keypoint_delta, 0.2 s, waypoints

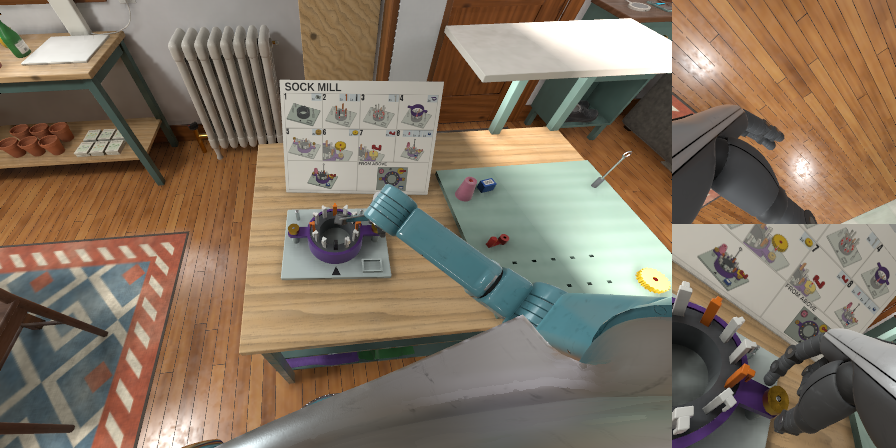R 101 573 410, 0 100 1, 23 0 97, 8, tips -1 31 125, 32 62 125, 6 45 70. L -248 786 -493, 15 25 -96, 18 -96 -22, 96, tips 15 12 123, 21 -106 124, 4 -106 125. Base. Head -21 54. Camera 1426, 0 81 59, 100 0 0

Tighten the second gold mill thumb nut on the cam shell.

R500500500502500507498500493t507511499i494489498m500500500 B500500500
